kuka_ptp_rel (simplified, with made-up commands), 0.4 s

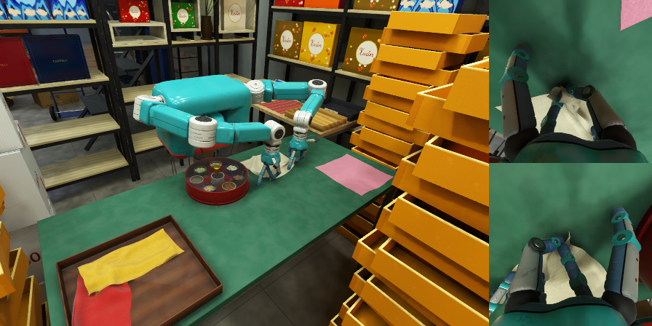R joints 99 8 -82 74 -87 82 68, 413 95 14, 0 0 -100, -95 -30 0, 0, tips 0 -23 125, 76 0 122, 0 -16 117, -78 0 121. L joints 73 76 -73 125 -92 80 87, 384 290 12, -1 0 -100, 93 37 0, 0, tips 0 -1 122, 76 0 121, 0 -13 122, -81 0 120. Torso joints 314. Base. Camera 1097 -560 648, -68 52 -52, 59 81 4

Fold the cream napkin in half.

R: PTP_REL {A1 0.26, A2 0.32, A3 0.23, A4 0.40, A5 0.19, A6 0.23, A7 0.14}
L: PTP_REL {A1 0.24, A2 0.10, A3 0.18, A4 0.11, A5 0.30, A6 0.25, A7 0.05}
L: SET_ring({ring_x 1.8, ring_y 0.0, ring_z -0.2})
